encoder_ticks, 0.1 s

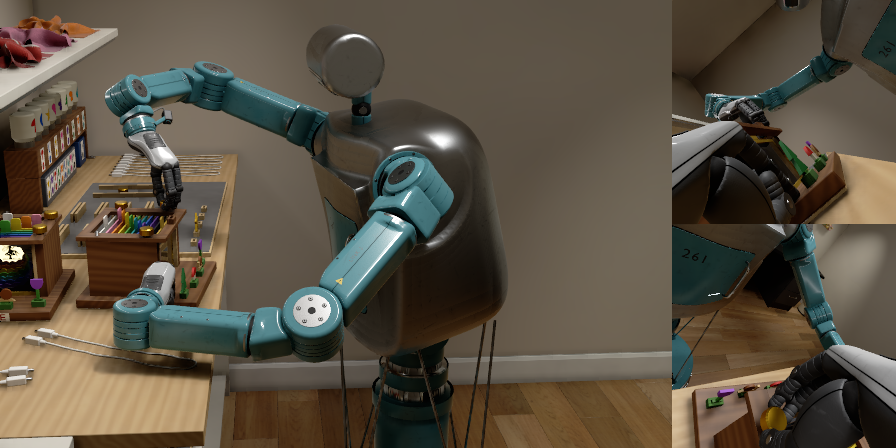R joints 129 40 -104 93 142 -74 -64, 486 -126 154, -1 0 -100, -33 94 0, 16, tips 15 31 124, 24 63 125, 7 61 125. L joints 65 29 -50 68 140 -82 -87, 512 66 28, -24 -73 -64, 20 60 -77, 0, tips 21 -44 81, 17 -51 125, 6 -44 75. Torso joints 179. Base. Camera 705 1598 638, -30 -91 -30, -95 31 1
3516,2508,863,3101,3659,1211,1321,16,15,31,124,24,63,125,7,61,125,2792,2384,1477,2827,3640,1115,1055,0,21,-44,81,17,-51,125,6,-44,75,179,0,0,2048

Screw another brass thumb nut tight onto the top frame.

3523,2519,858,3118,3651,1234,1354,1,15,44,120,23,55,122,6,55,122,2791,2384,1476,2827,3638,1115,1054,0,21,-44,81,17,-51,124,6,-44,75,179,0,0,2048
